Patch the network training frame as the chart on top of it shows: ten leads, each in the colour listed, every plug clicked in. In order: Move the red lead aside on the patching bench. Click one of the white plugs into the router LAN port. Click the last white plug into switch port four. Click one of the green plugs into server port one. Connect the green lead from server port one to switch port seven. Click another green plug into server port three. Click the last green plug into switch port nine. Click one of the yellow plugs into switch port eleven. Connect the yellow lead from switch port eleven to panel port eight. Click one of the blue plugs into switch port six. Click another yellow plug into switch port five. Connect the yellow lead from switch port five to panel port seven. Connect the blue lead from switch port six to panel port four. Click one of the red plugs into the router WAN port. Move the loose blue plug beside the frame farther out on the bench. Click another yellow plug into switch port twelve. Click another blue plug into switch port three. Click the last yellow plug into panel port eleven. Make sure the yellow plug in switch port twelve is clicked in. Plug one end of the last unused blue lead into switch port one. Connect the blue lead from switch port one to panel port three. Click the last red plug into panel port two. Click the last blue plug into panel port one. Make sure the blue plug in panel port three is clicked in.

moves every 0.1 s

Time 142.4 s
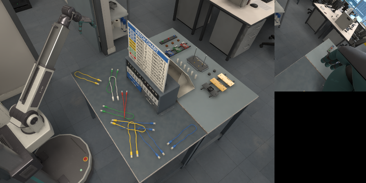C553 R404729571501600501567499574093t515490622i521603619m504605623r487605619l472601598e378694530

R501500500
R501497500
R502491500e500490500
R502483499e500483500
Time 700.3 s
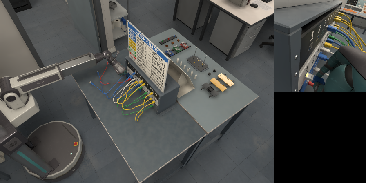C553 R476815537538590523557497418000t512538621i516562622m507533570r492528564l483531556e416772534

hold
Rt503509497i501491498
R501501502t504511496i502489498
Rt504513495i502487497
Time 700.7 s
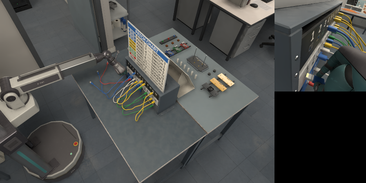C553 R476815537538590523557497418000t512538621i516562622m507533570r492528564l483531556e416772534

Rt505515494i503485496
Rt505517493i502483495
R501500501
R499500500
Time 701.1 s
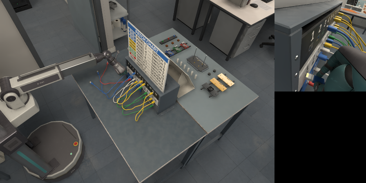C553 R476815537538590523557497418000t512538621i516562622m507533570r492528564l483531556e416772534

R496500498i503482495
R495500497t504515494i502486496
R496500497t503509496i501492498
R498500498t503508497i501494499
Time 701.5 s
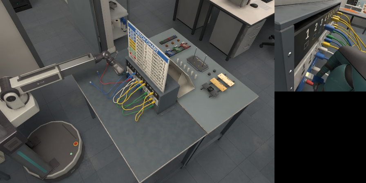C553 R474815536538590523557497418000t514538621i516562622m507533570r492528564l483531556e414772533

hold
Rt502507498
hold
hold
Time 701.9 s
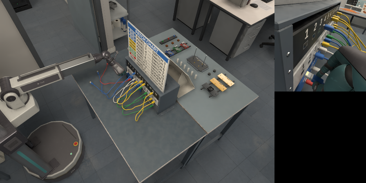C553 R474815535538590523557497418000t514537621i516562622m507533570r492528564l483531556e414772533

hold
R502501501
R504501502t501509497
R504500502
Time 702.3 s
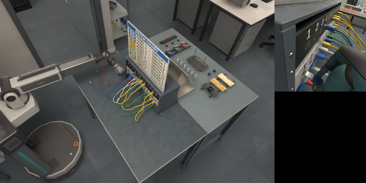C553 R475815536538590523557497418000t514537621i516562622m507533570r492528564l483531556e415772533

R503500502
hold
hold
R501500500
R502501500
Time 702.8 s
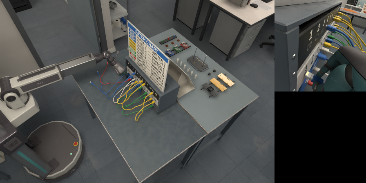C553 R475815536538590523557497418000t514537621i516562622m507533570r492528564l483531556e416772534

R502500500
R501499501
hold
R500499502
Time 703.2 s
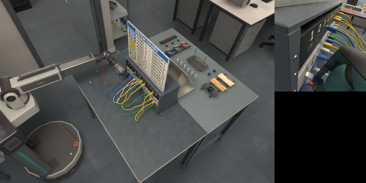C553 R476815536538590523557497418000t514537621i516562622m507533570r492528564l483531556e416772534

R501500501
R501501501
R501501500
hold
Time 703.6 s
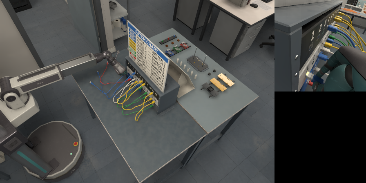C553 R476815537538590523557497418000t514537621i516562622m507533570r492528564l483531556e416772534

R502500501
hold
hold
Rt501511496i501492498
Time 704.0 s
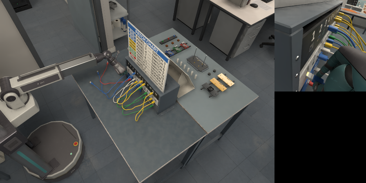C553 R476815537538590523557497418000t514538621i516562622m507533570r492528564l483531556e417772534

Rt502513495i502490498
Rt501510496i501491498
Rt502507497i501493498
Rt502509496i501491498
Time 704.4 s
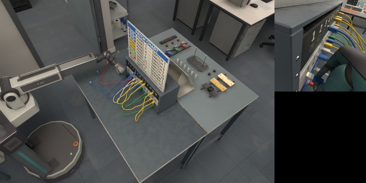C553 R476815537538590523557497418000t513538621i516562622m507533570r492528564l483531556e417772534

Rt502508497i501493499
R500499501
R500495502
R500492502
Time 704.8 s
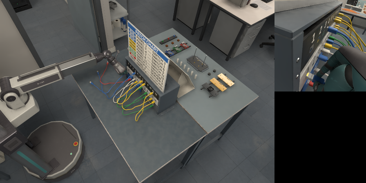C553 R476814537538590523557497418000t513538621i516562622m507533570r492528564l483531556e417772535

R500493502t502510496i501491498
R501495503t502512495i502489497
R502499502t501507497i501493498
R503501501t502508497i502490498
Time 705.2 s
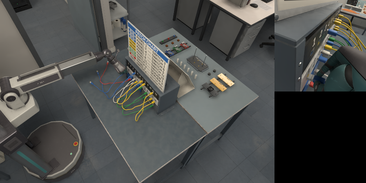C553 R476812538538590523557497418000t513539620i516563622m507533570r492528564l483531556e417770535

Rt502510496i502487497
R501501501t503512495i502485496
Rt503513494i502483495
Rt504515494i503481495
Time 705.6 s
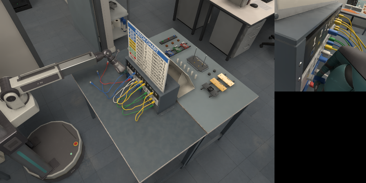C553 R476813538538590523557497418000t513539620i516563622m507533570r492528564l483531556e417770535

Rt503516493
R501500501501500500500t504520490i504476492m500500501r500501499l501500502
R500500501504500498500t507533480i507464483r500501500
R499501501507501494500t508537475i509458478
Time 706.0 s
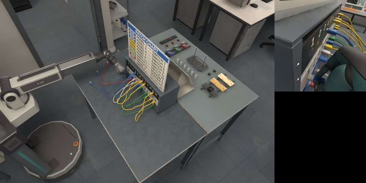C553 R476812537540588526556499417000t513540620i516562622m507533571r492529565l483531557e417770534

R498502500514501482500t508538475i509457477r500500499
R498503499520500471500m500500499
R497504499523500466500i509456476
R497504501522500468500r499500498l501500500
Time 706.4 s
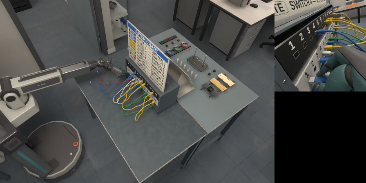C553 R476813537570554546555500416000t511542619i516563622m507533570r492529565l483531557e404784526

R499503503515500481500
R502501504507501494500
R504499505504501500500
R504499507503501501500
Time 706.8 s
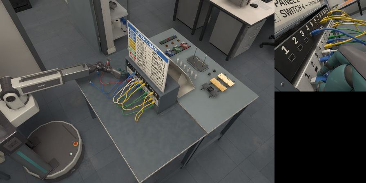C553 R476813538576541551554505416000t509543619i515564622m507533570r492529564l483531556e400791524

R504500509503501502500
R504501510503501502500
R505502508502501502500
R505502506502500501500
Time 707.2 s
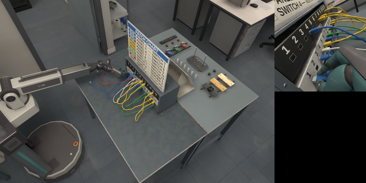C553 R477813539576542550551510415000t509545618i516566623m507533570r492529564l483531556e402790526

R507501504502500501500
R508500504
R507500506
R506500509
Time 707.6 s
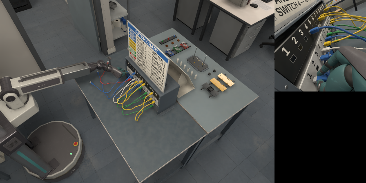C553 R477813539576542550550512414000t508545618i515566623m507533570r492529564l483531556e402789526

R506501511500499500500
R505502511
R505501507
R505501504
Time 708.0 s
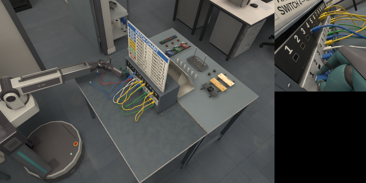C553 R478813540576542550550512414000t509546618i516567623m507533570r492529564l483531556e403789527

hold
hold
R503501501495496496500
R502501499491494494500
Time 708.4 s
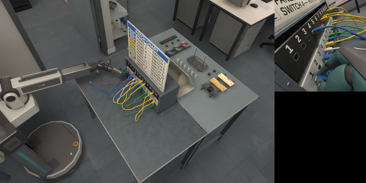C553 R478813540576541551553506415000t510545618i516566623m507533570r492529564l483531556e403790526

R501501498493495496500
R499500497497498498500
hold
hold
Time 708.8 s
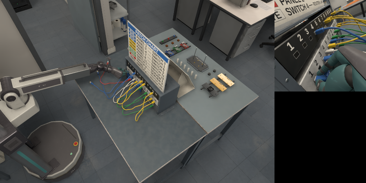C553 R478813540575542551555501417000t511545619i516566623m507533570r492529564l483531556e401792525

hold
R499499498t509530481i508456479m500500501r500500499l500500502
R499498497t506513493i504472491m500501507r500500503l500501505
Rt504492502i500493499m500502512r499502510l500501511
R498497498t504485502i499503500r499501508l500501508
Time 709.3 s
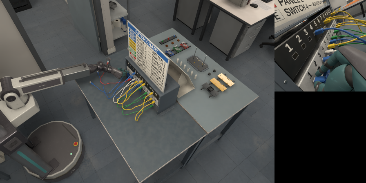C553 R478813539575542551555501417000t513538620i517564623m507534578r492530571l483531563e401791524

R497496498t504485502i496505500m500501505l499501506
R495496497m499502507r500501503l499501505
R488491494499499500500t500496501r500501503l500501505
R479488492498496501500i499500500m500501503r500501503
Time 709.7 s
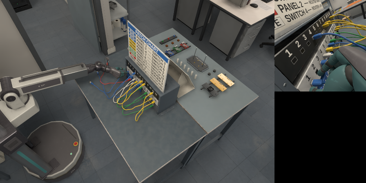C553 R473810537575542552557500418011t515526622i515568623m506536586r491531577l482532569e398789522

R465498497494487503500t499501500i500499500m500501501
R455510506490478504500l500500502
R451516511488474505500t500501500
R451518512487472506500
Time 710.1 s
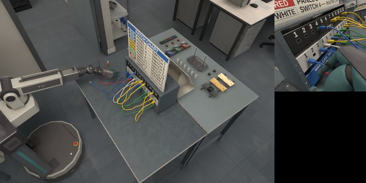C553 R453814540553555564580494440010t515527622i515568623m506537587r491531578l482532570e383788512

R452518513487472506500
R453518514487472505500
R453519514488472505500
R453519514489471505500
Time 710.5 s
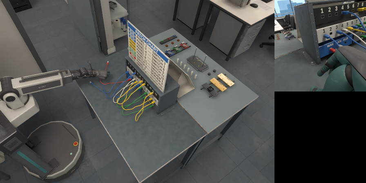C553 R434822544526569568596491472010t515527622i515568623m506537587r491531578l481532571e372788505

R452518515489470506500
R452518516489469506500
R456517515490471505500
R463514512491476504500
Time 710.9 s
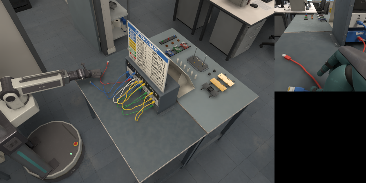C553 R412830550494580559599497515010t515528622i515568623m506537587r491531578l481532571e367788502

R477509508495484503500
hold
hold
hold
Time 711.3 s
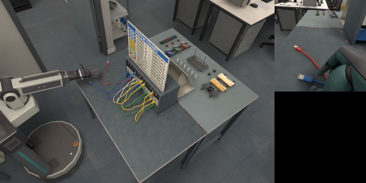C553 R406832552484583554596500529010t515528622i515568623m506537587r491531578l481532571e366788502

hold
hold
R503506508499499500500
R505513516498497499500
R506515518498497499500
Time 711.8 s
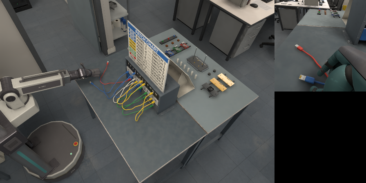C553 R407835555483584552595500531010t515528622i515568623m506537587r491531578l481532571e368790506

R506515517498497500500
R504517513498498500500
R502519509
R501514504
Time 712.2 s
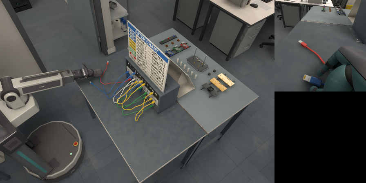C553 R408841560482585550594500534010t515528622i515568623m506537587r491531578l481532571e371796511

R501507501
R501503500
hold
Rt498500500
hold
Rt498501500i500499500
Rt498505500i500496500
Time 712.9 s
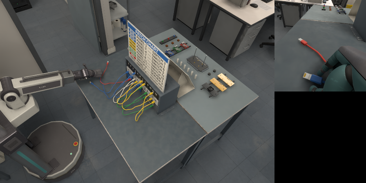C553 R408844561482585550594501534009t516528622i515567623m506537587r491531578l481532571e371797511

hold
Ri501495500
Rt499506499i501495499
Ri501495499
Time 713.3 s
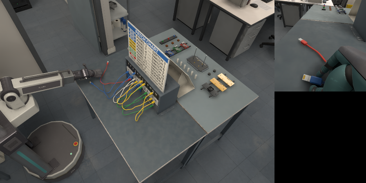C553 R408844561482585550594501534006t516529623i516562622m506537587r491531578l481532571e371797511

Rt498507499
Ri499503500
Ri499504501
R501503502500500499500t498508499i499504501
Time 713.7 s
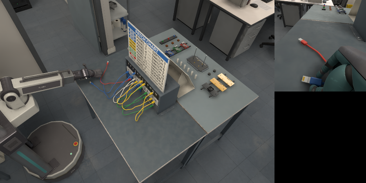C553 R408844561481585550594501534005t516529623i516562622m506537587r491531578l481532571e372797511

hold
Rt498509499i500499500
Ri501496499
Rt499509498i501495499
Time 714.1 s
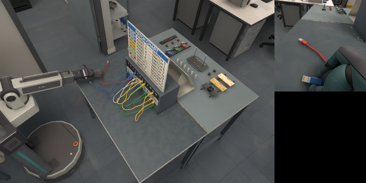C553 R408844561482585550594501534005t516530624i516563622m506537587r491531578l481532571e371797511

Rt498510498
Ri499504501
Ri499504501
Rt498511498i499502500
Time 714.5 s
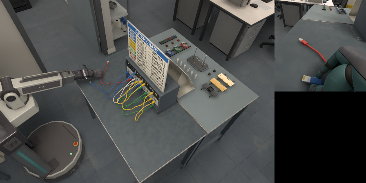C553 R408844561481585550594501534004t517531624i516563622m506537587r491531578l481532571e371797511

Ri500497500
Rt498511498i500498500
Rt498511498i500501500
Rt498511498i500499500
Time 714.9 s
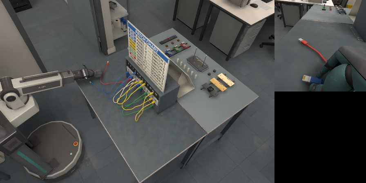C553 R408843561481585550594501534002t517533625i516562622m506537587r491531578l481532571e371797511

Rt498511497i501496499
Rt498511497
Rt498509497i500501500
Rt499521492i501490498m500499498r500499498l501500499
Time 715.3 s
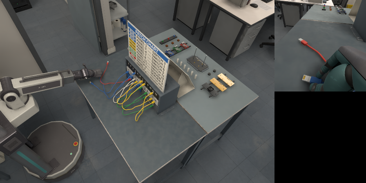C553 R408843561481585550594501534001t517533625i516561622m506537587r491531578l481532571e371797511

Rt501532485i503478493m500498496r500499496l502499496
Rt503537480i506470487m500498496
Rt502535481i506470487m500498496r500499496l502500496
R501501501i506470486m500498496r500499496l502500496
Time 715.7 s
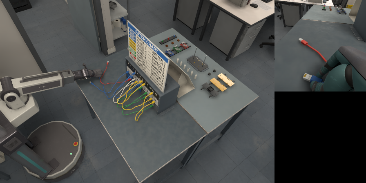C553 R408844561482585550594500534000t518537623i516559622m506535583r491530575l483531567e371797511

R501498501m500499496r500499496l501500496
R501493501m501499496r500499496l501499496
R501489500t500527488i504477492m501499496r500499496l501499496
R501490500t499518493i502486496m500499496r500499496l501500496
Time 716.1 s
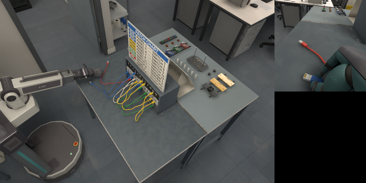C553 R408841561482585550594500534000t517538623i516561622m507533578r492529570l484530561e371795511

R501492501i502484495m500499496r500499496
Ri503484495m500499496r500499496
R500499500m500499496r500500496l500501499
hold
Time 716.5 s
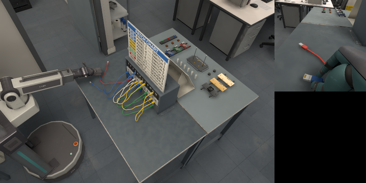C553 R408839561482585550594500534000t516538623i516561622m507532573r492528567l484531557e371793511

Rt501517493i502483495m500500497
R499500500500498500500
R490495496498491499500r500501497
R481488490497485499500
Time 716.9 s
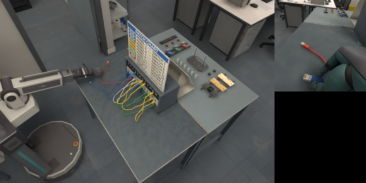C553 R406838560480586548592500539000t516538623i516561622m507532571r492528565l483531557e371792510

R482473484495484498500t502519493i503481494m500500499
R489459480494487497500t502522491i504478493
R499450480495494497500t503525489i505475491
R508449480495502498500t503528487i504472489
